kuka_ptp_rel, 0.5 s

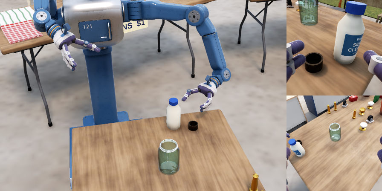R joints 167 -4 111 88 -43 -20, 612 -54 426, 57 65 -49, 74 -67 -2, 126, tips 0 -75 146, 12 74 147, -12 74 147. L joints 105 57 74 64 -76 -59, 547 413 90, 61 -76 -20, -77 -64 6, 86, tips 0 52 145, 12 -51 146, -12 -51 146. Torso joints 695. Camera 2015 -6 1149, -83 10 -55, 15 99 -4

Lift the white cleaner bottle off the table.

R: PTP_REL {A1 0.12, A2 -0.06, A3 0.10, A4 0.06, A5 -0.02, A6 -0.02}
L: PTP_REL {A1 -9.36, A2 -7.31, A3 -1.75, A4 9.29, A5 -10.35, A6 -8.95}
L: GRIP(86.3)
